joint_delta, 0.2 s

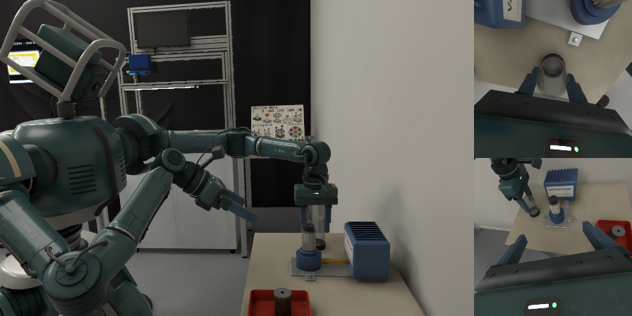R joints 61 10 -64 116 -152 83 46, 458 107 168, 64 51 -58, 62 -78 0, 110. L joints 83 43 -83 68 -95 91 -43, 568 319 57, -1 0 -100, -93 -37 0, 52. Torso joints 335. Base. Camera 814 -641 457, -44 88 -20, 90 44 -4

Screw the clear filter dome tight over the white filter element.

L517499505503505521514490
